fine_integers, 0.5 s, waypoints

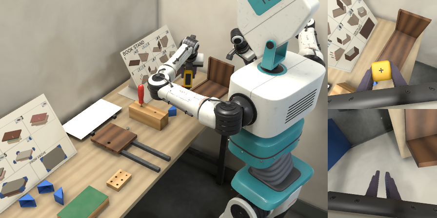R 434 -434 955, -13 -48 -87, 96 -27 0, 19. L 571 -97 1001, 35 -34 -87, -70 -72 0, 42. Base. Camera -538 1021 1947, 61 -53 -59, -65 -76 0
43400,-43432,95534,21998,16740,-5870,1868,57073,-9662,100090,26601,-10792,6966,4177,0,0,0

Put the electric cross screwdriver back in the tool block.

43547,-43468,95422,22002,16753,-5889,1868,57154,-9804,98892,26405,-10922,7034,3182,6,1,-1
